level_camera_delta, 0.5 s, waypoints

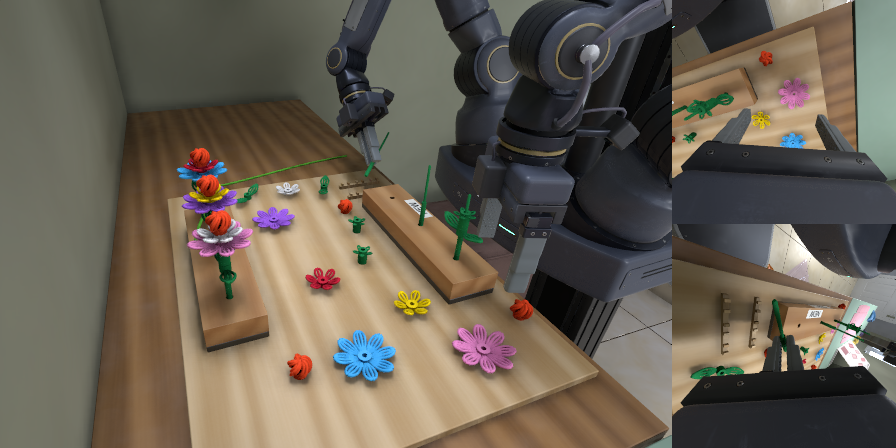R 83 335 802, 25 71 -66, 54 -67 -51, 7. L 196 277 393, 0 100 1, -1 1 -100, 94. Base. Camera 432, 1 53 85, 100 -2 0

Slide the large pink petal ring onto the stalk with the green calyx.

R512486481530583422493 L500589476500516500500 B500500500
